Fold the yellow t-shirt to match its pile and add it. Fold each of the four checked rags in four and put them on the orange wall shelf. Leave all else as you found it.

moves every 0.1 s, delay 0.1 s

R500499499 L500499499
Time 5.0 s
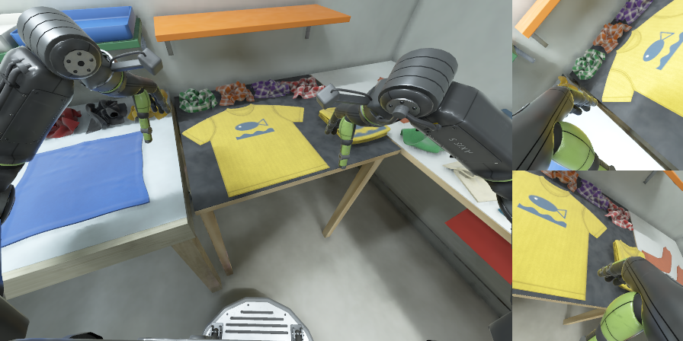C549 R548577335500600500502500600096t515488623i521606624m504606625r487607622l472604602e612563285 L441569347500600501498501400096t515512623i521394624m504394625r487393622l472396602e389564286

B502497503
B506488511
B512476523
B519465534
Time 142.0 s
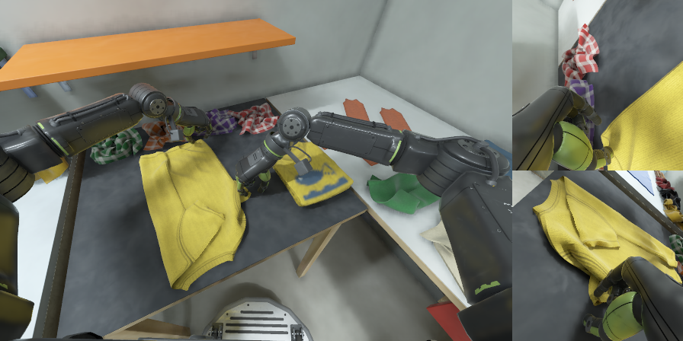C549 R501612326504600502403504475015t515526624i514569626m506544574r490540566l478539560e589562302 L453606378483596524418500443020t515478624i515428626m506457575r490460566l479461559e396556294

R511502502
R510501501i500498499
R508501501
Ri500499500
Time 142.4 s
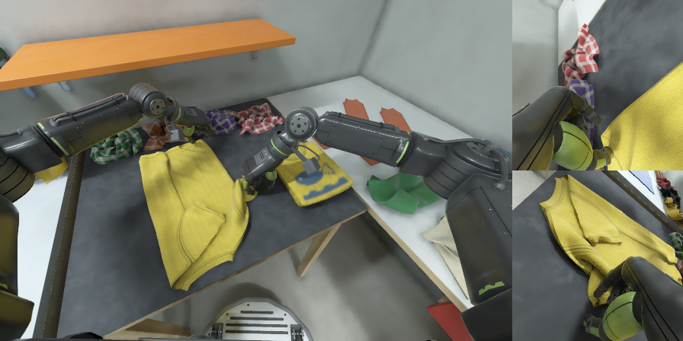C549 R504612327504600502403504475014t515526624i515567625m506544574r490540566l478539560e592562300 L453606378483596524418500443020t515478624i515428626m506457575r490460566l479461559e396556293

Ri500500501
hold
hold
R502499500t500503500i500498500 L500500500499500499500t500495500i500505500
R502497500t501506499i501493499m500500499r500500499l501500499 L500502500499500498500
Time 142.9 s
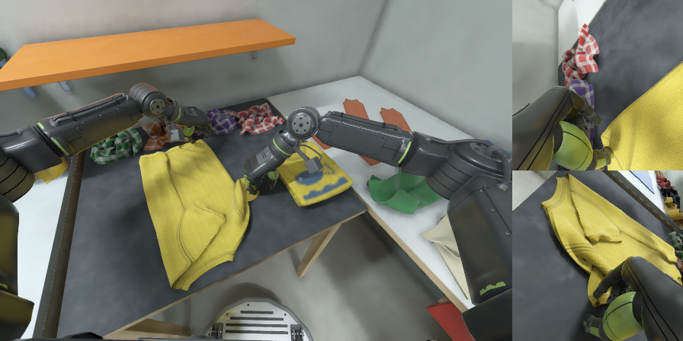C549 R504612327504600501403504475012t515527624i515566625m506544574r490540566l478539560e592562300 L453607378484596523418501443017t515475624i516431626m506457575r490460566l479461559e396556294

R501494499t500503500i500498500m500499500l501500500 L499503501499500498500t500499500i500501500
R501492499t501506499i501492498m500500499l500500499 L499503501498500497500t500492498i500509498m500500498r500500499l500500499
R500494499500500501500t500499501i500502501m500500501l500499500 L500503500t500501500i500501500m500500499r500500501l499500500
R498497499l500499500 L500502499499500498500t501493498i501509498m500500499r500500499l500500499
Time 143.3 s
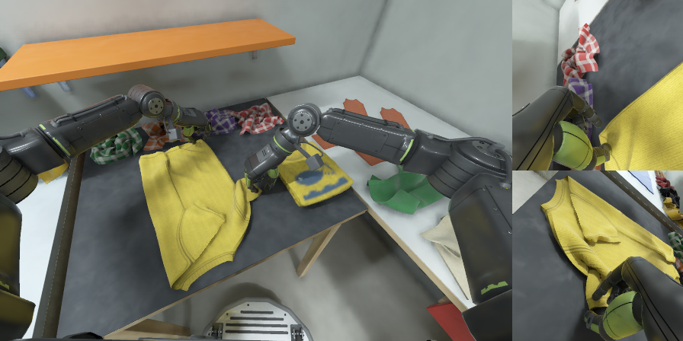C549 R504610327504600501403504475005t515532624i516560625m506543574r490540566l479539559e592561300 L453608378487597521418502443009t515470623i516436625m506457573r490460565l479461559e397558293

R495499499499500502500i499504501l500500501 L500501499500500499500t501487497i502513496m500500497r500500497l500500497
R493499499499500503500l500501500 L500501499t500499500i500502499m500500501r500501500l501500500
R492500498499500503500 L501501499t499506502i498493502r500500502
R491500498500500503500 L501500499r500500502l500500502
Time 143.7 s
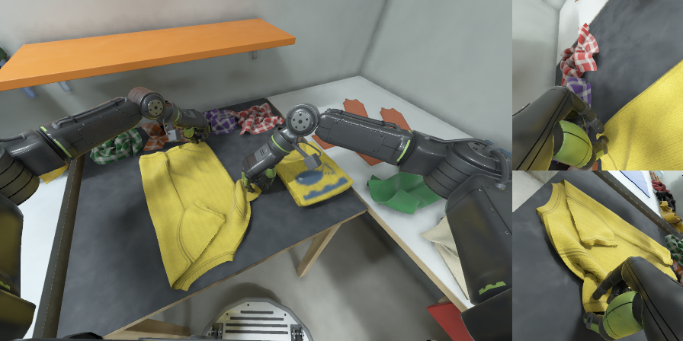C549 R501610327501600500403501475009t515529625i515564626m506544575r490540566l478539560e590563301 L453609378488597521418503443004t515468623i516440624m506457574r490460565l479461559e397558293

R493501499500500503500r500500501 L501501499
R496501499 L501501499
R498501499499500502500 L501502499i500499500
R499502499e500499500 L501502499
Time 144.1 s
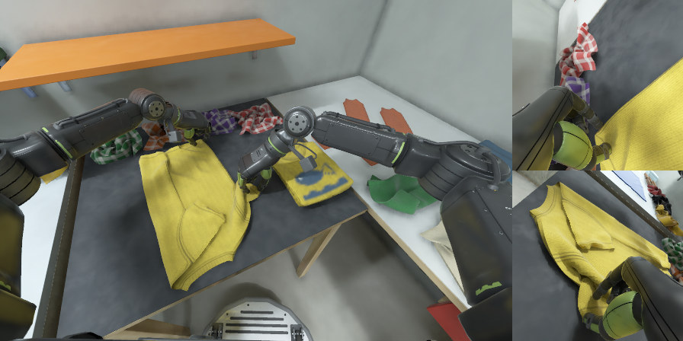C549 R499611327497600499403497475009t515529625i515564626m506544575r490540566l478539560e589564301 L453610379488597521418503443011t515472624i515435625m506456574r490460566l478461559e397559293

R501504499e500500500 L500503499
R501504499 L500503499
R501504499 L501502499
R501503499 L501501499
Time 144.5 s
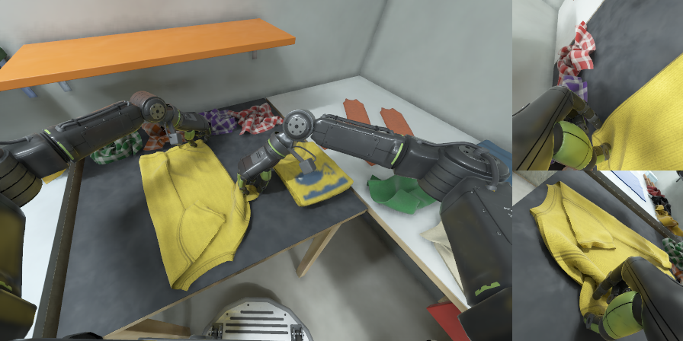C549 R499612327497600499403497475009t515529625i515564626m506544575r490540566l478539560e589564301 L453612379488597521418503443011t515472624i515435625m506456574r490460566l478461559e397560294

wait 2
Ri500501500
R500503499t500505500i501495500 L500501499t501495500i500504500
R499503499 L499501498
R498503499t500505500i501494500 L498501498t501495500i501505500
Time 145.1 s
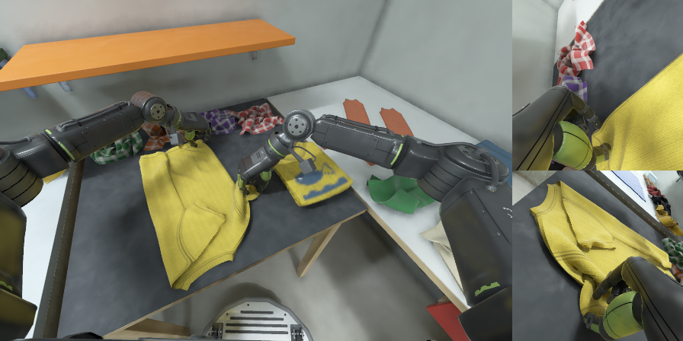C549 R498612327497600499403497475005t515533625i516561626m506544575r490540566l478539560e589565301 L453612379488597521418503443008t514470624i515437625m506457574r490460566l478461559e397560294

R498503498t500505500i500494500 L498501498t501495500i501505500
R498503498t500505500i500494500 L498501498t501495500i501505500
R498503498t500505500i500494500 L498501497t500495500i500505500
Rt500505500i501493499 L498501497t500495500i500505500
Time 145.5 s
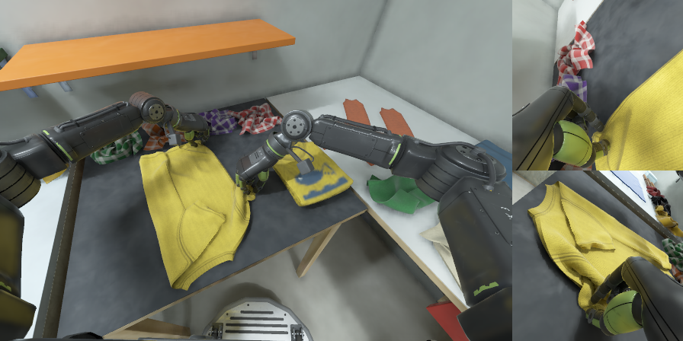C549 R497612327496600499403496475000t514537625i516556626m506544575r490540566l478539560e588565302 L452612378488597522418503443001t514466625i516442626m506457574r490460566l478461559e396560293

R499503499t501506499i501493498 L498501498t501495500i500505500
R499503498t501508499i501493498 L498501498t501494500i501506500
Rt502510497i502490497m500500499r500500499 L497501497t501494500i501507499
Rt503524490i504477490m500500497r500500497l501500498 Lt501493500i501507498
